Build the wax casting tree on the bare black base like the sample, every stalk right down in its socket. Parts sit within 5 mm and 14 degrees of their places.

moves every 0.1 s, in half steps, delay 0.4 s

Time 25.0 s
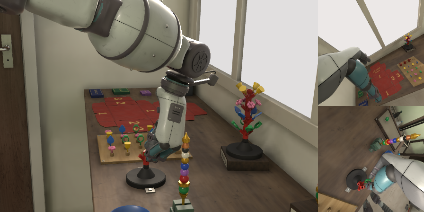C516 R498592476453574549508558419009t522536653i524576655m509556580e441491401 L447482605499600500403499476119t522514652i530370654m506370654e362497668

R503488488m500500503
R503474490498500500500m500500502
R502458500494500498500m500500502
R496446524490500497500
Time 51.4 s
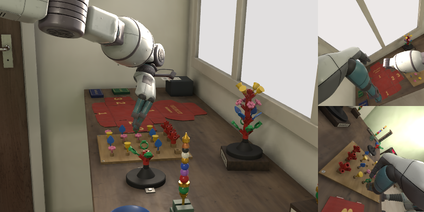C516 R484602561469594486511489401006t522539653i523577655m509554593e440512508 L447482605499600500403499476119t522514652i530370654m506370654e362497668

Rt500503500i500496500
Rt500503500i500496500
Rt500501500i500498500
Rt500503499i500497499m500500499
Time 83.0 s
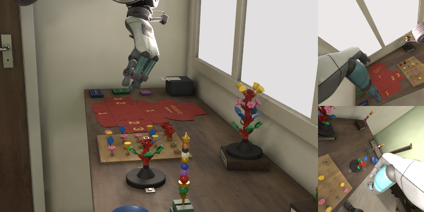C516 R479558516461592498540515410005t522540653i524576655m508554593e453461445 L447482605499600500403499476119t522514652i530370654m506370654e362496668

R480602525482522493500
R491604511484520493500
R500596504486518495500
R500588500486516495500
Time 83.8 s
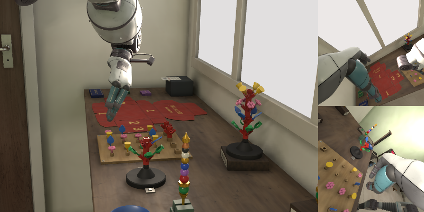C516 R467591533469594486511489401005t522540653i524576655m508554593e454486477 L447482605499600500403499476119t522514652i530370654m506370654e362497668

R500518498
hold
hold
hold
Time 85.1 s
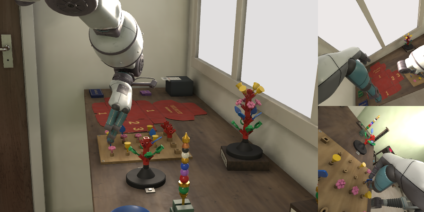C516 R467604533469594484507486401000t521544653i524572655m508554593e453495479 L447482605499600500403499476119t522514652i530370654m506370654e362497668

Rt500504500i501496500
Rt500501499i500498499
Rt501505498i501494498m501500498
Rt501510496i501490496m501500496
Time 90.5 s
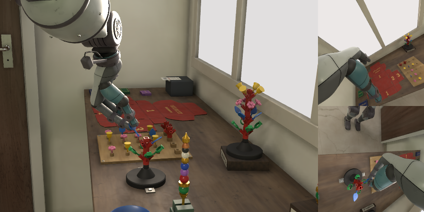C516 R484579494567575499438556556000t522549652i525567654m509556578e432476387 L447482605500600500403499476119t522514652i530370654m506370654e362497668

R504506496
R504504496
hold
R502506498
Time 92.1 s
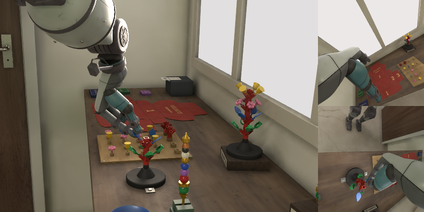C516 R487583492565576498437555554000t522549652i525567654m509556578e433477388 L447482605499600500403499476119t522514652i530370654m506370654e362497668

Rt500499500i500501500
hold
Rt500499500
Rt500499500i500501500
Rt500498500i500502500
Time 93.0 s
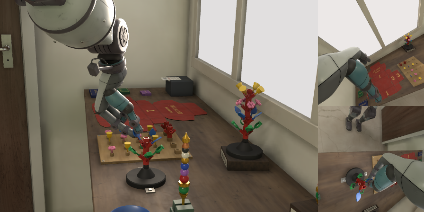C516 R487583492565576498437555554000t522547653i525570655m509556578e433477388 L447482605499600500403499476119t522514652i530370654m506370654e362497668

R496494504m500501505
R491488507i499501500m500501505
R487482519502504502500
R488480531506510506500m499500503
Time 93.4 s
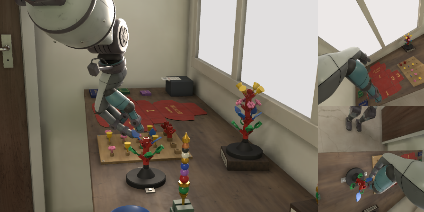C516 R487583492565576498437555554003t521541653i524575655m509553586e433477388 L447482605499600500403499476119t522514652i530370654m506370654e362497668

R494486550509518513500
R505498563513522517500m500500502
R515508571515526517500m500500501e532512549
R519512572517526517500e530514548
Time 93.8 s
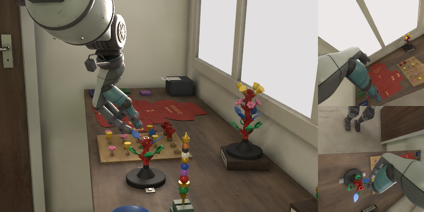C516 R484580496564577498438553558006t521540653i524576655m509554591e434476389 L447482605499600500403499476119t522514652i530370654m506370654e362497668

R521512572519526517500
R521510568519526515500
R519514566521526514500
R519516568521526514500
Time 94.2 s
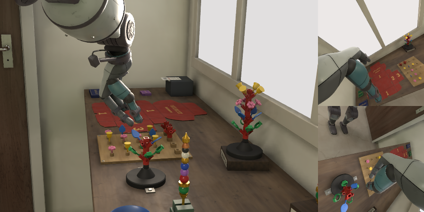C516 R486581510553585495444539573006t521540653i524576655m508554593e440479399 L447482605499600500403499476119t522514652i530370654m506370654e362497668

R519518566521526514500
R521518566523526512500e512530533
R521520564523526510500
R519522566523526508500
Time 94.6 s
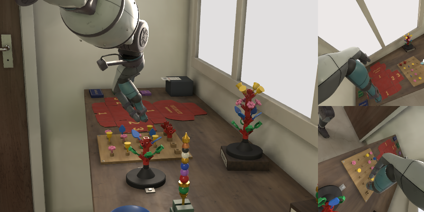C516 R490584524542591498456522587006t521540653i524576655m508554593e444485407 L447482605500600500403499476119t522514652i530370654m506370654e362497668

R517528563524528506500
R517532561526528506500
R518536551524524504500
R513544541520520503500
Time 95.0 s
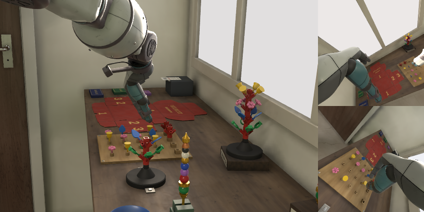C516 R493588538534594505472505596006t521540653i524576655m508554593e447491415 L447482605499600500403499476119t522514652i530370654m506370654e362496668

R508544523514514501500
R501544508e499524510
R500536498e500516506
R500524498502500498500e500512504
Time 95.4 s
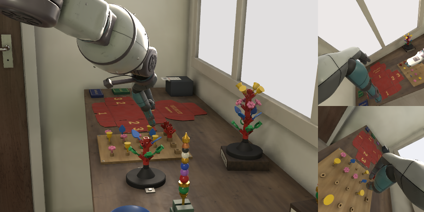C516 R497596550531594514490489599006t521540653i524576655m508554593e448499421 L447482605499600500403499476119t522514652i530370654m506370654e362497668

R500514498
hold
hold
R502500500t500502500
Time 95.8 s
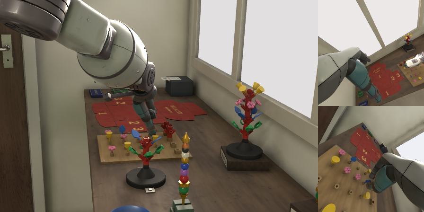C516 R497603551532593516493486599006t521540653i524576655m508554593e448503423 L447482605499600500403499476119t522514652i530370654m506370654e362497668

R504500500t500506500i500497501
hold
Rt500506500i501495500
Rt500505500i501493500
Rt500505500i501493500
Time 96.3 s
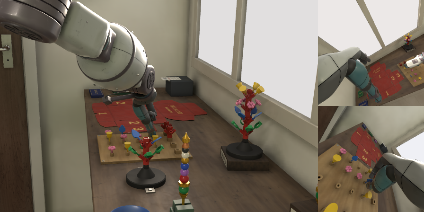C516 R497604551532593516493485599005t521540654i524576655m508554593e448504423 L447482605500600500403499476119t522514652i530370654m506370654e362497668

Rt500505500i501493500
Rt500504499i501495498
Rt501508497i502491497m500500497
Rt502513495i502489495m500499496
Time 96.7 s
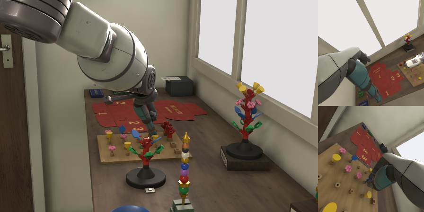C516 R497604551532593516493485599000t522547654i524571656m508554593e448504423 L447482605499600500403499476119t522514652i530370654m506370654e362497668

Rt502515494
R500498500m500500496
R500488500t501512496m500500496
R500478500498498500500
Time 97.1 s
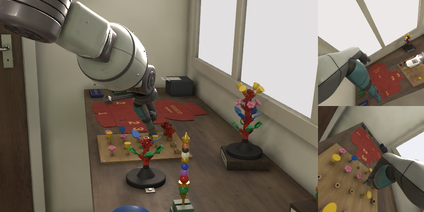C516 R497603551532593516493485599000t521547654i526565655m508554591e448504423 L447482605499600500403499476119t522514652i530370654m506370654e362497668

R500466498496490500500t502510497m500500496
R500458498492480497500
R499456490490472497500m501500496
R496458480490466497500
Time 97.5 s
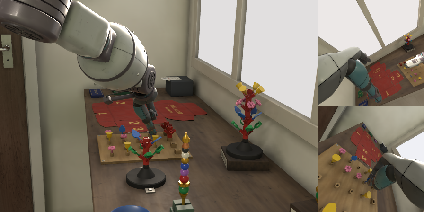C516 R497602551532593516492485599000t521550653i525568655m508554586e448503422 L447482605499600500403499476119t522514652i530370654m506370654e362497668

R494466467490462497500m500501497
R495472460490462495500
R495478456490462495500
R495480456490462495500m500501499
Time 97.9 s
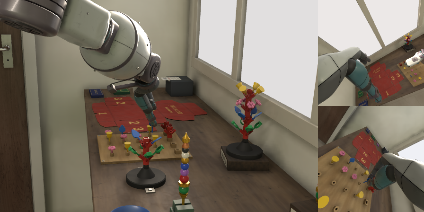C516 R497594550532594516477491597000t521550653i525568655m509554582e447502420 L447482605500600500403499476119t522514652i530370654m506370654e362497668

R493482453488462493500
R494482451488462493500
R494484451490462493500e499482486
R494486451492462493500
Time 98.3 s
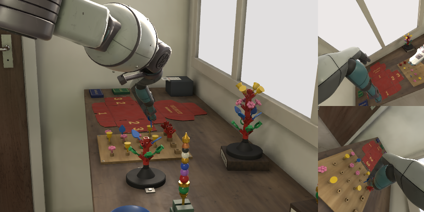C516 R496588542531593518451499587000t521550653i525568655m509555580e446503415 L447482605500600500403499476119t522514652i530370654m506370654e362497668

R494488451493462491500
R496488450491464489500
R494488451493464489500
R494488449493462489500
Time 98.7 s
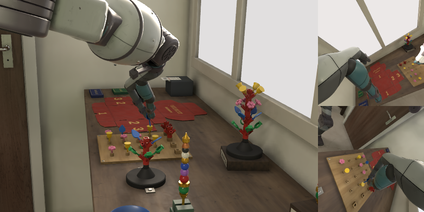C516 R495584532531593521430508571000t521550653i525568655m509556579e445500411 L447482605499600500403499476119t522514652i530370654m506370654e362497668

R494488449493462489500
R496488450495462490500
R496490450497464490500
R494492449497464490500
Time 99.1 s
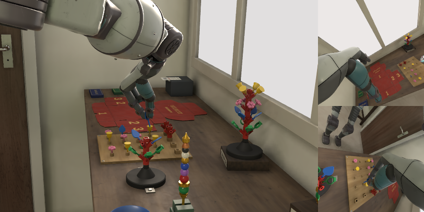C516 R493581522532591525414516549000t521550653i525568655m509556579e443498407 L447482605500600500403499476119t522514652i530370654m506370654e362497668

R494490449497462488500
R496490448499462488500
R496490450499464490500e486484473
R494490449499464490500e484482473
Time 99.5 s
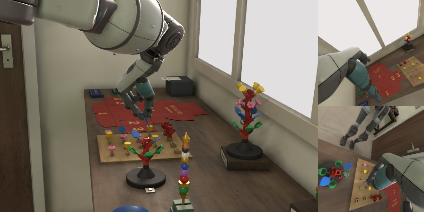C516 R492579512532589532406525524000t521550653i525568655m509556579e441496402 L447482605499600500403499476119t522514652i530370654m506370654e362497668

R496490450501462488500
R494492449503462488500
R494494449503464490500
R496492448503464490500
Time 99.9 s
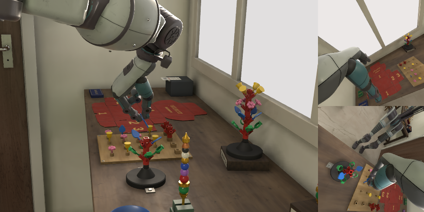C516 R491576501529587539406533498000t521550653i525568655m509556579e438493396 L447482605499600500403499476119t522514652i530370654m506370654e362497668

R496492450505464490500t503511497
R496494450505462490500
R498494450507462490500
R496496450507464492500
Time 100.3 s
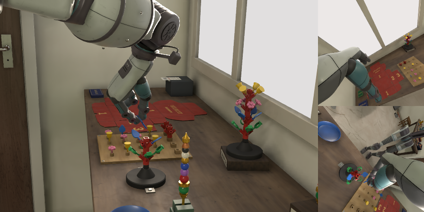C516 R490574491525584549413541474000t521550653i525568655m509556579e433492388 L447482605499600500403499476119t522514652i530370654m506370654e362497668

R497506454507464492500
R499514462507466492500e484496479
R502524478506472494500
R504526496506476494500
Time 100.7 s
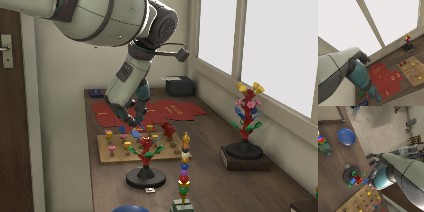C516 R488573481515580558426548453000t522551653i525568655m509556579e427491381 L447482605500600500403499476119t522514652i530370654m506370654e362497668

R506524506504484496500
R505518508502492498500
R504510506
hold
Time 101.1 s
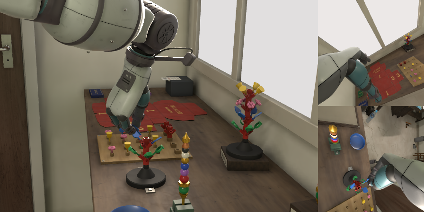C516 R488576474505576564440554440000t522551653i525568655m509556579e425492379 L447482605499600500403499476119t522514652i530370654m506370654e362497668

hold
hold
R502504500500498500500
R502508502500496498500
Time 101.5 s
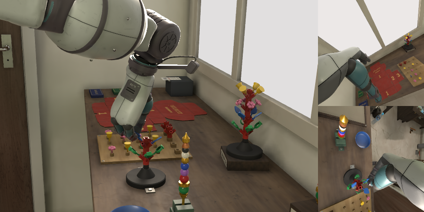C516 R488579476502575566445556438000t522551653i525568655m509556579e426493380 L447482605499600500403499476119t522514652i530370654m506370654e362497668

R502508504
R502508504
R504506504
R504506504
R502504504
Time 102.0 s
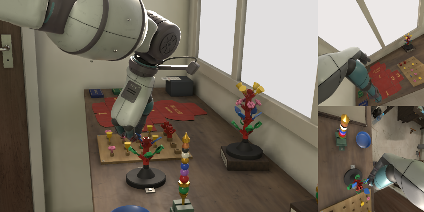C516 R489580476501575566446556437000t522551653i525568655m509556579e426494380 L447482605499600500403499476119t522514652i530370654m506370654e362497668

R502504504
R502506504
R504508504
R504510504
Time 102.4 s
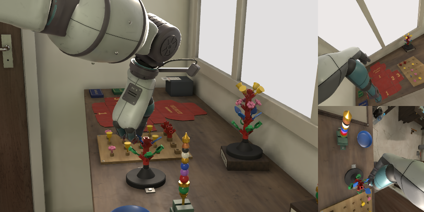C516 R489581477501575566446556437000t522551653i525568655m509556579e427494381 L447482605499600500403499476119t522514652i530370654m506370654e362497668

R504508504
hold
hold
hold
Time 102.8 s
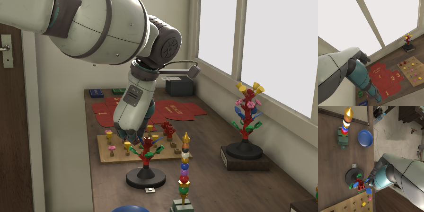C516 R490583478501575566446556437000t522551653i525568655m509556579e428495382 L447482605499600500403499476119t522514652i530370654m506370654e362497668

Rt503509497i501491497
Rt501503499i500496499
Rt500499500i500501500
hold
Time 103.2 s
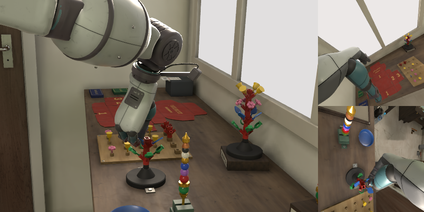C516 R490584478502575566446556437000t522551653i525568655m509556579e428495383 L447482605499600500403499476119t522514652i530370654m506370654e362497668

Rt500499500
Rt500499500i500501500
Rt501497500i500502500
Rt500492500i499507500m500499503
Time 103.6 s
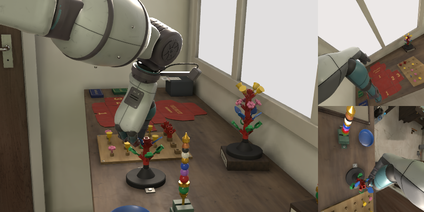C516 R490584478502575566446556437000t521549653i525570655m509556579e428495383 L447482605499600500403499476119t522514652i530370654m506370654e362497668

Rt500492500m500499508
Ri499504500m500499505
Rm500500508
Rm500500507
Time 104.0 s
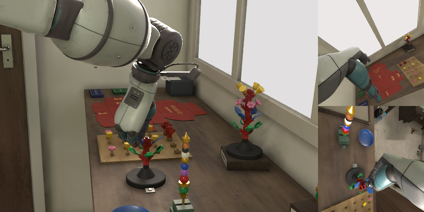C516 R490584478502575566446556437000t522546653i525572655m509556580e428495383 L447482605499600500403499476119t522514652i530370654m506370654e362497668

hold
R496494494
R493484487m500500502
R489466481496496502500m500500501
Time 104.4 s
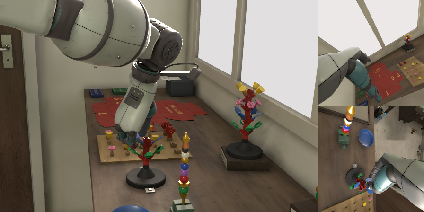C516 R490584478502575566446556437005t521540653i524576655m509554589e428495383 L447482605499600500403499476119t522514652i530370654m506370654e362497668

R485450481494492504500
R489428487489488507500
R494414502485484509500e520460522
R497426542483480509500e544462553
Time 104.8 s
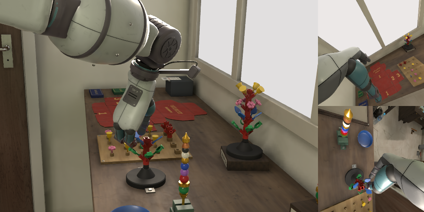C516 R489580476501576565447555436005t522540653i524576655m509554593e427494381 L447482605499600500403499476119t522514652i530370654m506370654e362497668

R492456584481478509500e564476585
R486488609479478510500e574492608
R485502617479478508500e571496620
R485512615479478506500e565500625
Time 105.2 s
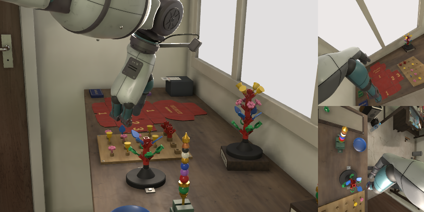C516 R487564476491581558451547426005t522540653i524576655m509554593e430487384 L447481605500600500403500476119t522514652i530370654m506370654e362497668

R484518613479480506500e556504631
R482524611480480504500e552494638
R484524611480480502500e543474646
R484526611480478503500e534462657
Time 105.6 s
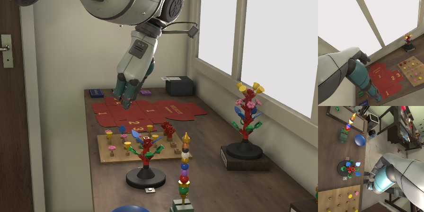C516 R483564499478588543462532413005t522540653i524576655m509554593e445485408 L447482605499600500403499476119t522514652i530370654m506370654e362497668

R484528611480478503500e524462664
R484532609480480501500e512474667
R484536607480480501500e500500662
R484538605480480499500e490522656
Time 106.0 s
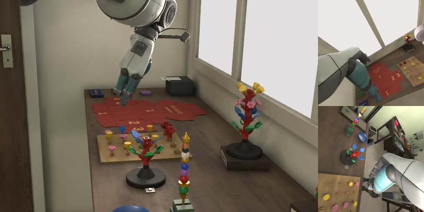C516 R479570521470592525474517405005t522540653i524576655m509554593e454482439 L447482605499600500403499476119t522514652i530370654m506370654e362497668

R482548601480480499500e481542653
R485560591480480497500
R488568579482480497500e463568626
R490576549484482497500e466586586
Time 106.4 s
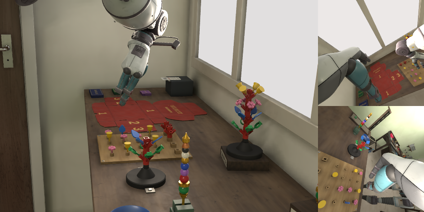C516 R476577543466594506489503401005t522540653i524576655m509554593e454481473 L447482605499600500403499476119t522514652i530370654m506370654e362497668

R494578522486484495500e472594548
R500568502492490495500e481582519
R500556496e486566505
R502540494500500498500e490544497
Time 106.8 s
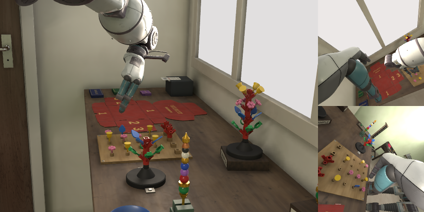C516 R473590559467594489503489401005t522540653i524576655m509554593e447495499 L447482606499600500403499476119t522514652i530370654m506370654e362497668

R500530496e492530499
Re496516498
R500504500
hold
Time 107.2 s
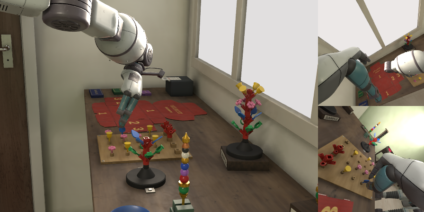C516 R473602559469594484507485401005t522540653i524576655m509554593e444509502 L447481605500600500403500476119t522514652i530370654m506370654e362497668

hold
Rt500501500i500497500
Rt500505500i501494500
Ri501494500
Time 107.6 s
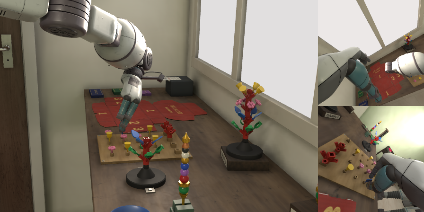C516 R473604559469594484507485401005t522540653i524576655m509554593e443511502 L447482605499600500403499476119t522514652i530370654m506370654e362497668

Rt500505500i501493500
Rt500504500i501494500
Rt499504500i500495500
Rt500504500i500496499
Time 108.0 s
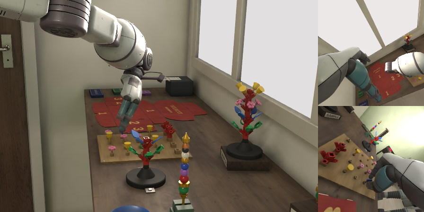C516 R473604559469594484507485401000t522543653i525572655m509554593e443511502 L447482605499600500403499476119t522514652i530370654m506370654e362497668

R500492500t500502499i500495498
R500480500500498500500t501507498i501493498m500500498
R500470498502490500500t502512496i502490497m500499496
R500466494506480502500t502515495
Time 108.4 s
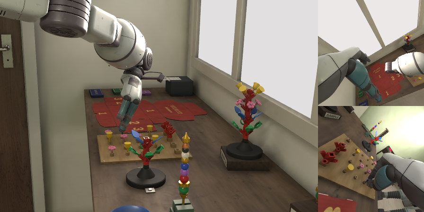C516 R473604559469594484507485401000t521546654i525566655m509554593e443511502 L447482605499600500403499476119t522514652i530370654m506370654e362497668

R507470484510470505500t502516495i502488496m500500496e524470454
R512474475510466505500m500500496e526470444
R514480469510464505500t502514496m500500496e524470442
R516482469512462505500
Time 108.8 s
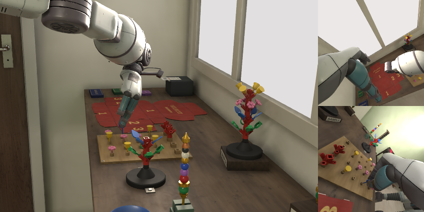C516 R473598558470594483514487402000t521546653i526564655m509554590e446506499 L447482605499600500403499476119t522514652i530370654m506370654e362497668

R516482469512462507500m500500496
R514486467509462509500
R516488467507462509500m500500496
R518488467508462507500
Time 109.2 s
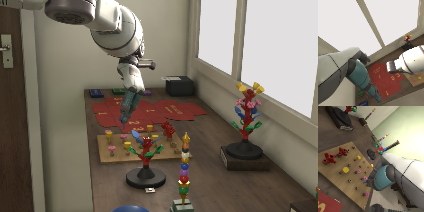C516 R476594552472594483540495408000t521547653i525564655m509554585e451500487 L447482605500600500403500476119t522514652i530370654m506370654e362497668

R516488467509462509500m500501497
R517488465509464509500
R519488465507464511500
R516490467505462510500
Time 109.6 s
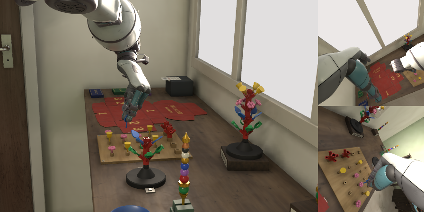C516 R479591546472594480564503423000t521547653i525564655m509554581e454493475 L447482605500600500403499476119t522514652i530370654m506370654e362497668

R518488469505462510500
R516490467505464510500
R518490467505464510500
R516492467505462512500
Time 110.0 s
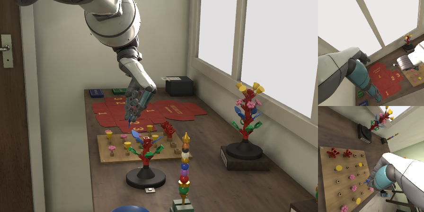C516 R483588538471593476582511444000t521547653i525564655m509555579e455488463 L447482605500600500403499476119t522514652i530370654m506370654e362497668

R516492467503462512500
R516490467501462512500
R518490469501462510500
R516492467501464512500
